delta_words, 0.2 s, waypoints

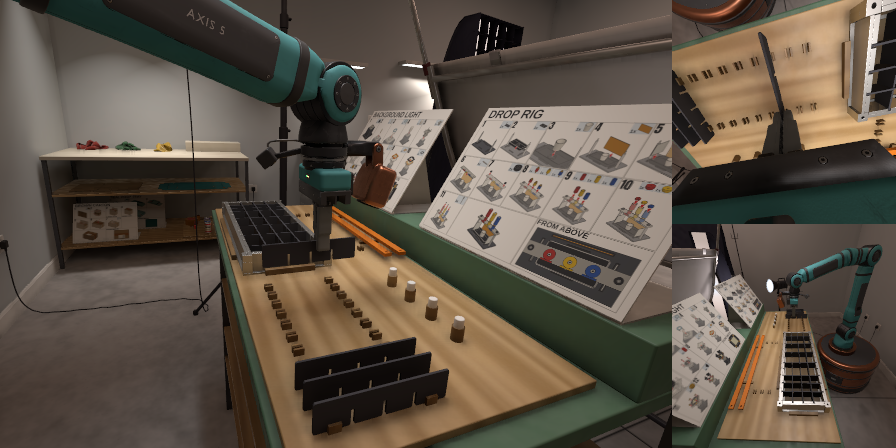R -14 186 542, 1 100 0, -37 1 93, 2. Camera 299, 1 27 96, 100 -5 0

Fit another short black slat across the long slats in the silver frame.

R left 24 down 1 away 61 tipaway 0 close 2
